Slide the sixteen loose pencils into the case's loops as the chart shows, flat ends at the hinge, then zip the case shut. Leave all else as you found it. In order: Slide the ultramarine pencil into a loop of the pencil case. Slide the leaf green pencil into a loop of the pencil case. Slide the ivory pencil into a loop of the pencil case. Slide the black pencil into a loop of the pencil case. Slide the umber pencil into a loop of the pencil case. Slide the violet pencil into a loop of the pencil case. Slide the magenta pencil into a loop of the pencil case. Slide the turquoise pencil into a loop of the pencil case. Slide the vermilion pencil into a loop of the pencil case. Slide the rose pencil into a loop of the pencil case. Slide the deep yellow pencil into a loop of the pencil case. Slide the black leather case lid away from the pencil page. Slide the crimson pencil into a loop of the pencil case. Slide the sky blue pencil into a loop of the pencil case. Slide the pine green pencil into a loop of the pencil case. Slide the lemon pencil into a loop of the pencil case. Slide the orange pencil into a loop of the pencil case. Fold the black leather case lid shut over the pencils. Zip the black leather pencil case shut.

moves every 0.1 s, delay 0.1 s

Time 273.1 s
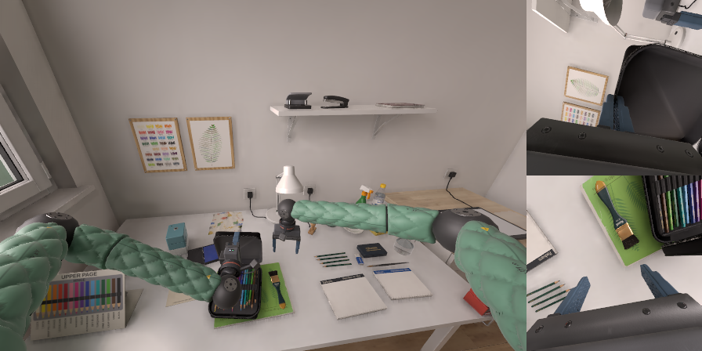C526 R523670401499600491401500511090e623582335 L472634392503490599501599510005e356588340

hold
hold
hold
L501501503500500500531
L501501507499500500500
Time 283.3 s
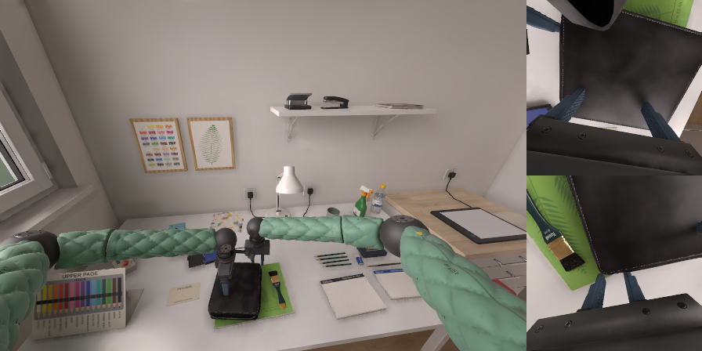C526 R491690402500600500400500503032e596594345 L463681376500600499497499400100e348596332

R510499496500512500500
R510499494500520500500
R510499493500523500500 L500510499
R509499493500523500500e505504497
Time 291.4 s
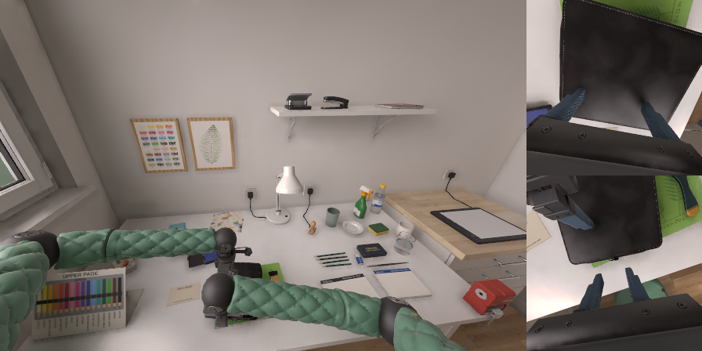C526 R468676338500598520600500498050e591646319 L463681376500600499496499400098e348596332

R521480507498482500529 L492477486501488499500
R529490511497474500500 L493486486501489499500
R534497517496469499500e543469505 L493494487500488499500
R533501521495466498500e539466506 L491499486500486498500
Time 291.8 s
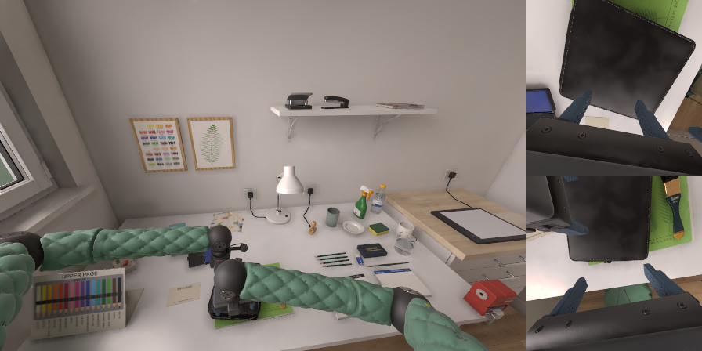C526 R476669341496598517598500522100e601638322 L460674371502600501510500401076e344593328

R527501524495464497500 L488500481501481497500
R521501525496463497500 L484499475501474497500
R512500528497463497500 L485499470502469496500
R501500530497464496500 L491498469502468496500e484500479
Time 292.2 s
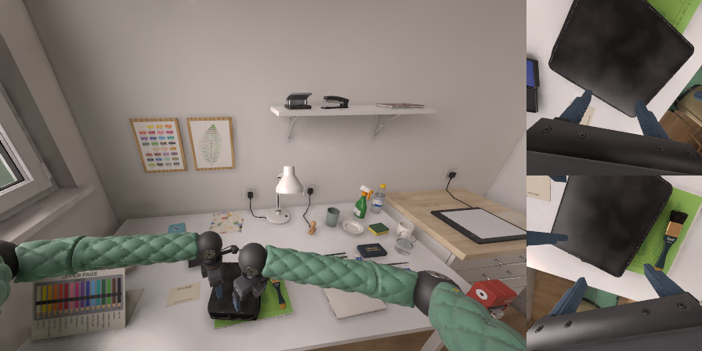C526 R487669352493599507573500568100e614624324 L454674363505600502539500408076e335593319

R491502534498464496500 L498499469502467497500
R484504536498465496500 L506499472503466497500
R483510533499470496500 L516499474504465497500
R485518526500477497500 L526498475504465498500
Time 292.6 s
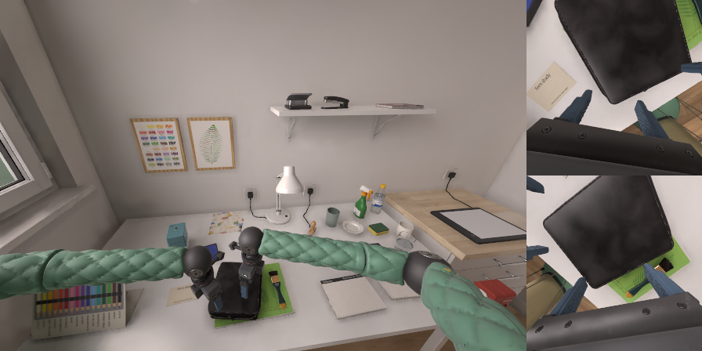C526 R485671367497600500528501596100e608614333 L452674351508599510578500437076e330595311

R491523517500484498500 L532499476504467499500
R496522507501492499500 L533500479504470499500e528529521
R499515502501497500500 L527501484503476499500
L519504488502484500500
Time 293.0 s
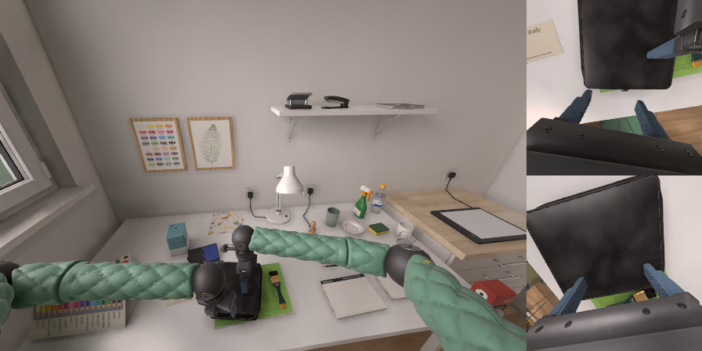C526 R480679375500600499504501600100e600614336 L464674341503598518598500481076e339606317

L510506493501491500500
L504503497501496500500
R500499499
L501500498
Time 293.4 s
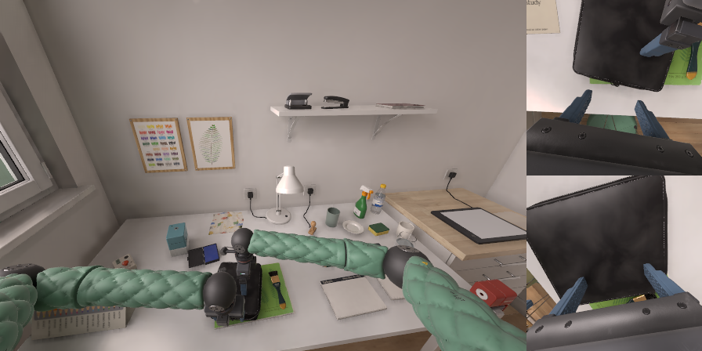C526 R480681375500600500503500600100e599615336 L469676338500598521600500497076e344613320

hold
L501499499
hold
hold
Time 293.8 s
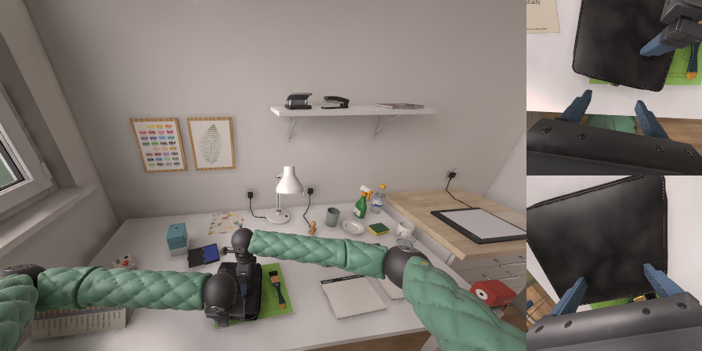C526 R480682375500600500503500600100e599615336 L469676338500598521600500497076e345613320

hold
R500498498
hold
R501498499
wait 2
L501507499500500500460
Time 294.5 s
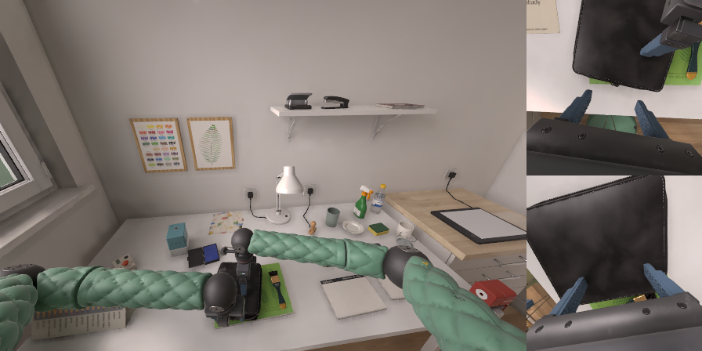C526 R480681375500600500503500600100e599615336 L469676338500598521600500497076e345613320

L501515499500500500460
L500520500500500500460
L500519502500500500480
L501519502
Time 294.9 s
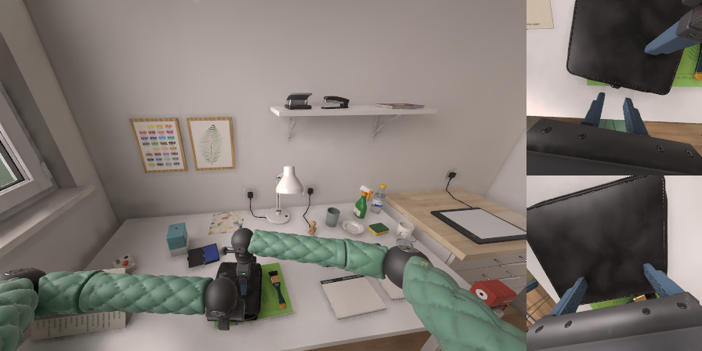C526 R480681375500600500503500600100e599615336 L469683339501598521600500497031e345615318

L501516503
L501512504e502501502
L501509504
L501504502
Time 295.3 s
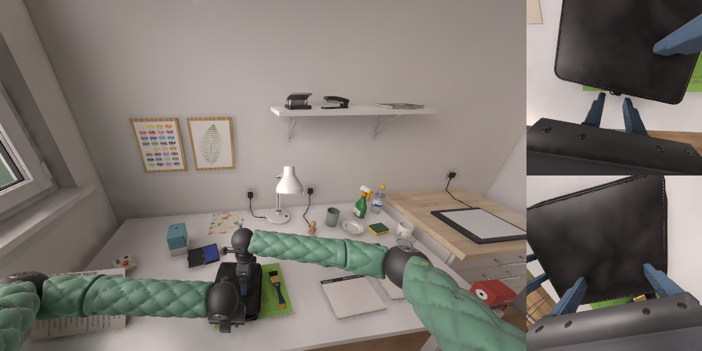C526 R480681375500600500503500600100e599615336 L469690340501598521600500497031e346617318

L500501500
hold
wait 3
R500501499
R500504499
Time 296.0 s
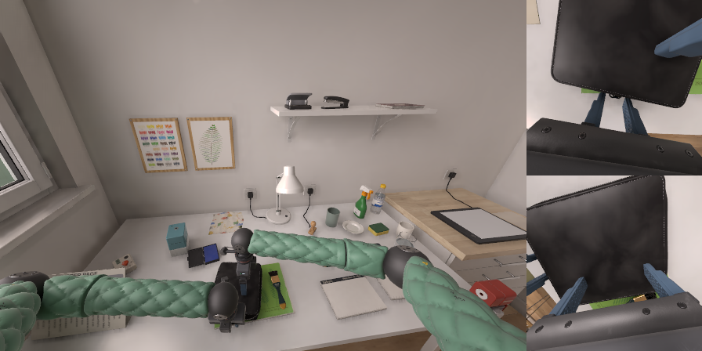C526 R480681375500600500503500600100e599615336 L469691341501598521600500497031e346617318

R501506499
R501508499
R501510499
hold
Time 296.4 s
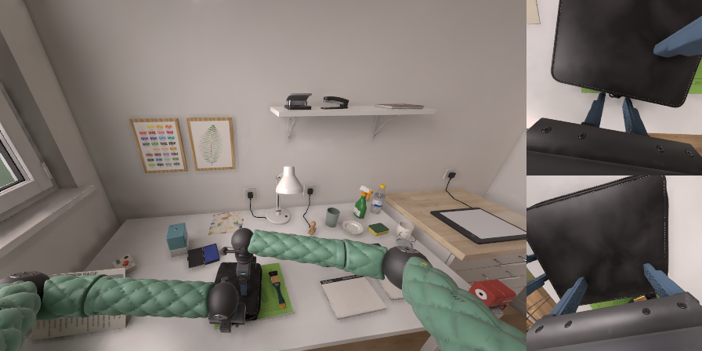C526 R479682375500600499503501600100e599615337 L469691341501598521600500497031e346618318

hold
R501511499 L496499500
L490498500
L483498500
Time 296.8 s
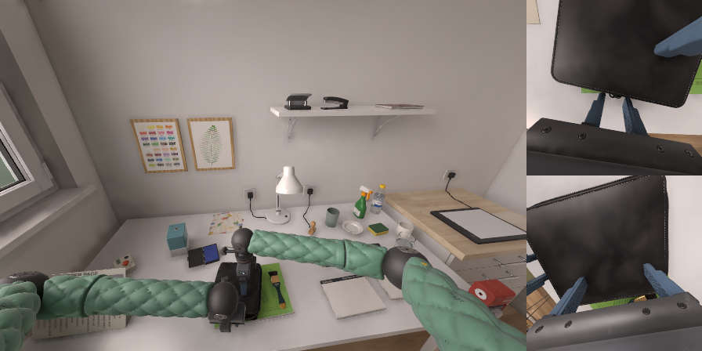C526 R479682376500600499503501600100e598616337 L468691342501598521600500497031e345617318

L478498500
L474499500
L474499500
L478499500500501500500
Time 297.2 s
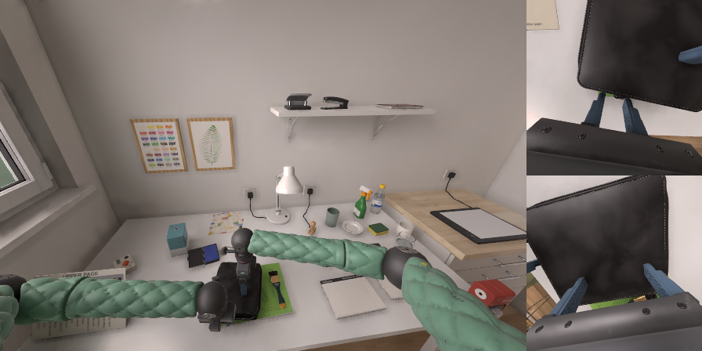C526 R479682376500600499503501600100e598616337 L459691342501598521600500497032e337612312

L481498502500504500500
L485498503500512500500e489483493
L488498504500520500500
L490498506500523500500
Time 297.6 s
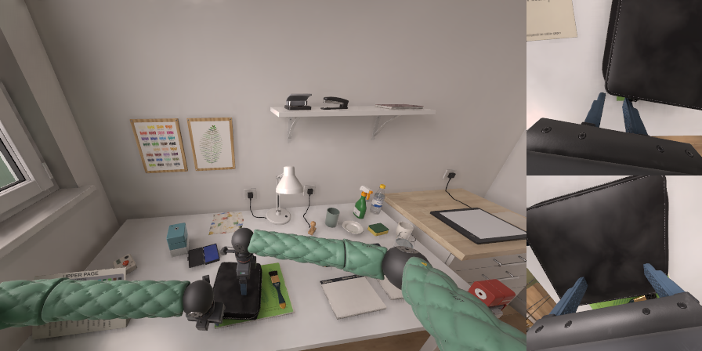C526 R480682376500600499503501600100e599616337 L451691343503598520599500489031e331606307

L490499507500524500500
L491499508500524500500
L492498508500524500500
L493498509501524500500
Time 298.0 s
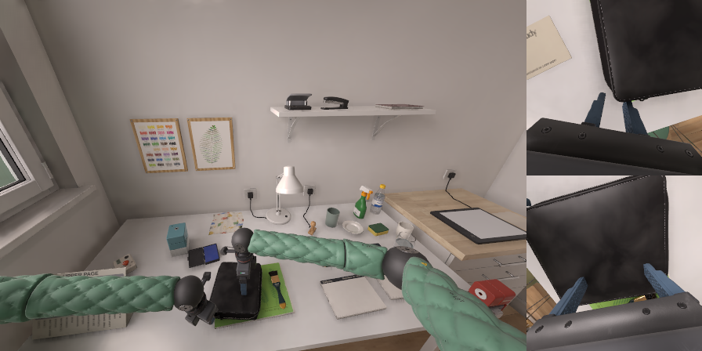C526 R480682376500600499503501600100e599616337 L447691346509598518589500455031e326599304

L494499510501524500500
L494499511500524500500e498488503
L495499511500524500500
L497498511500524500500
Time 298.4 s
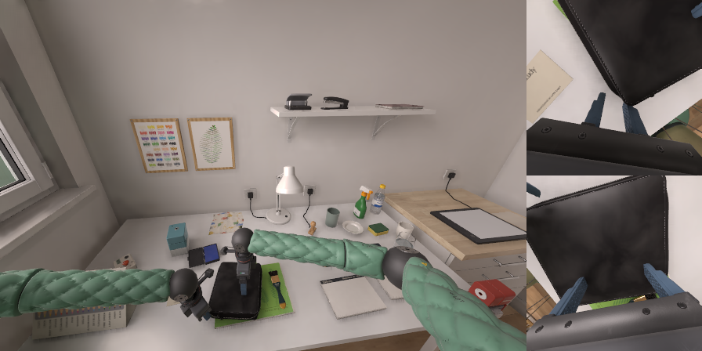C526 R480682376500600499503501600100e599616337 L444691351515598514568500426031e324594303

L498498511500524500500
L499499512500525500500
L500499512500524500500
L501498512500524501500
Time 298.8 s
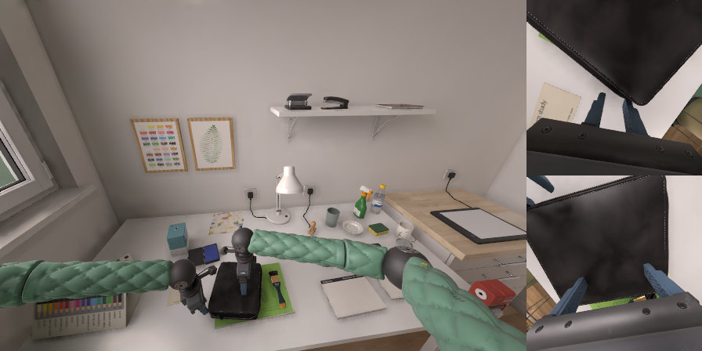C526 R480682376500600499503501600100e599616337 L442691356520598508538500407031e324591304

L502498512500523502500
L503498513500520503500e511498518
L503499513500516503500
L502498517500509504500
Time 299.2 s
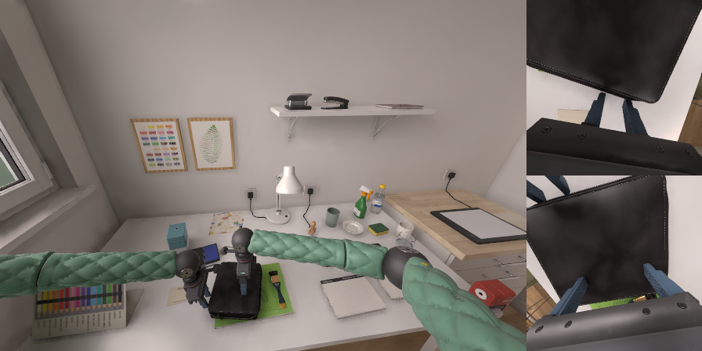C526 R480682376500600499503501600100e599616337 L443691361519598501505500400031e327590310

L501498520500503505500
L501498524500500506500
L501498526501499506500
L502498528501500504500
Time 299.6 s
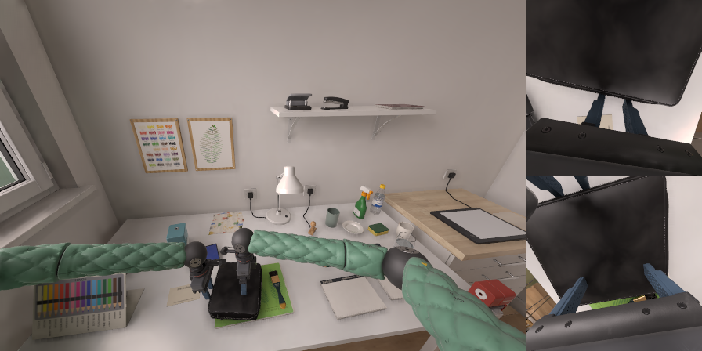C526 R480682376500600499503501600100e599616337 L443691370512599499497500400031e332591316

L501499527
L502499527e513500516
L501498526
L501498528
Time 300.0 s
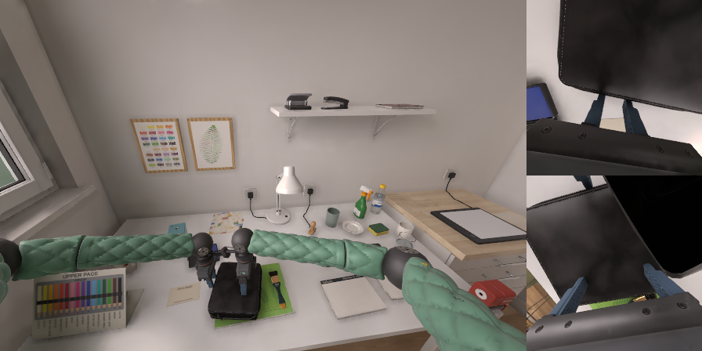C526 R480682376500600499503501600100e599616337 L444691382509600500497500400031e337591322

L501499527
L501499524
L502498520500501500500
L503498515500507500500
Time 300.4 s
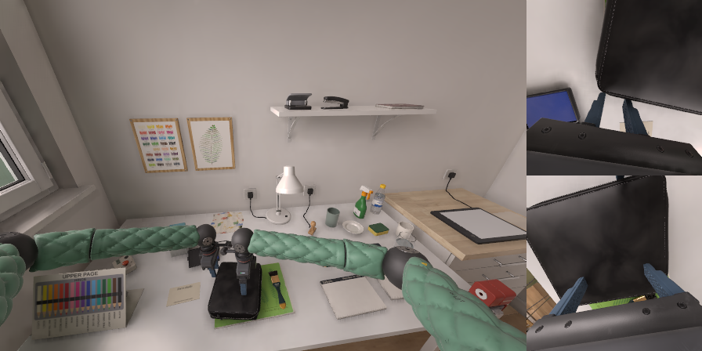C526 R479682375500600499503501600100e599615337 L444691393509600500497500400031e341592326

L503498511500513500500
L505499508501519500500
L507499507501523500500
L507499506500524500500e514499514
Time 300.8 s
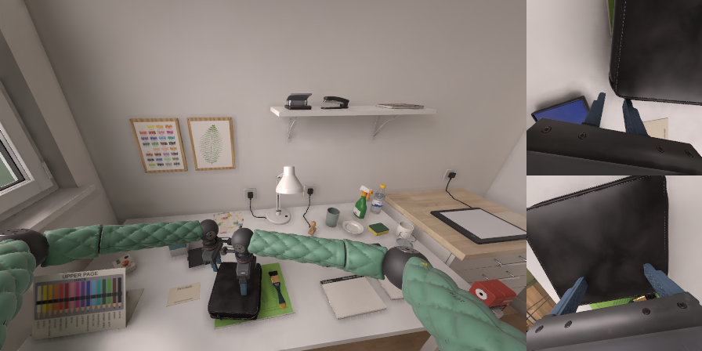C526 R479682375500600499503501600100e599615337 L445691399509600498479500402031e345592330

L507498506500524500500
L509498506500524500500
L509499505500523500500
L509499504500523500500
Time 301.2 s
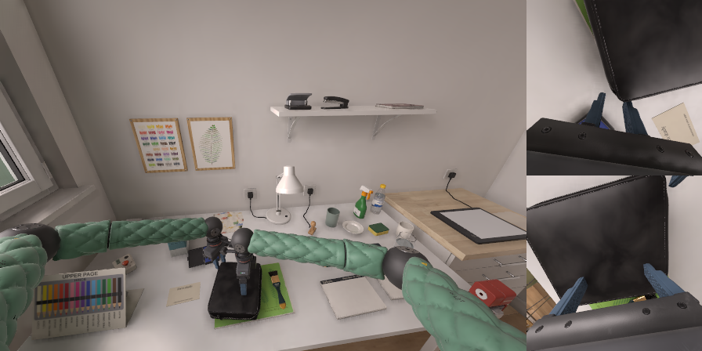C526 R479682375500600499503501600100e599615337 L448691402508600495446500416031e349591334

L509499502500521500500
L506498501501514500500
hold
L502498500500500500500
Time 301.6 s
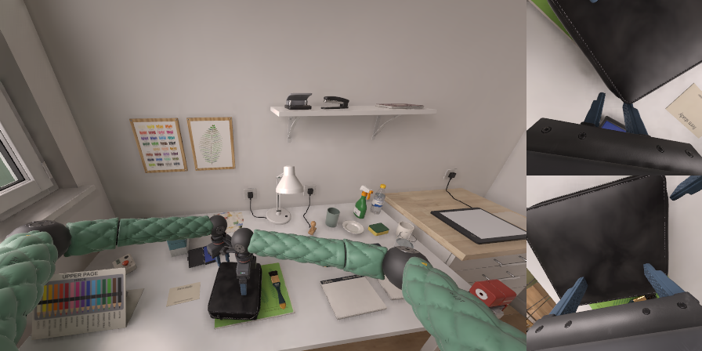C526 R479682375500600499503501600100e599615336 L451691403506600493424500435032e352592337

hold
hold
L501498499500500500500
L502498499500504500500
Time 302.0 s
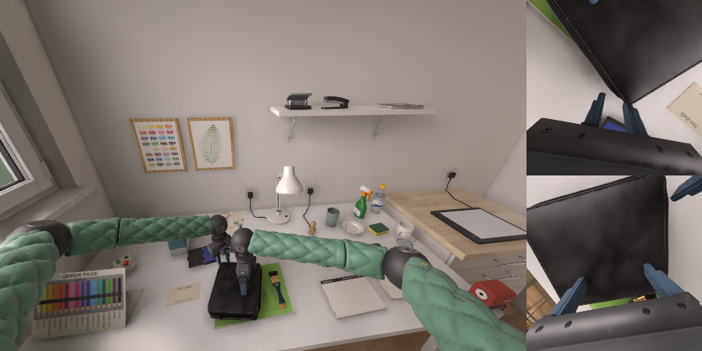C526 R479682375500600499503501600100e599615336 L451691403506600493424500435032e352592337

L504499500500507500500
L505499500500509500500e508500507
L505499500500509500500e508499507
L505498500500509500500
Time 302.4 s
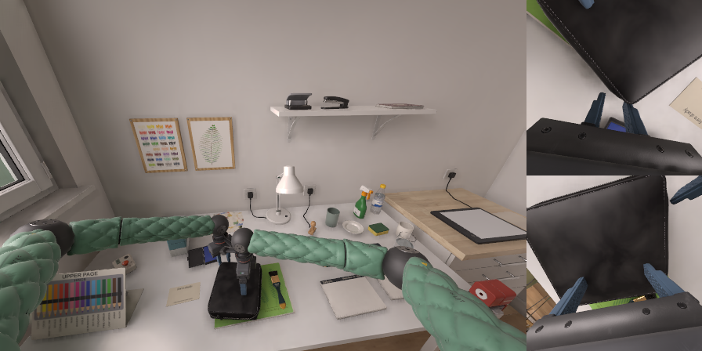C526 R479682375500600499503501600100e599615337 L452691404505600493418500443032e354591338

L504499500500509500500
L504499499500509500500
L504499499500509500500
L503498499501506500500
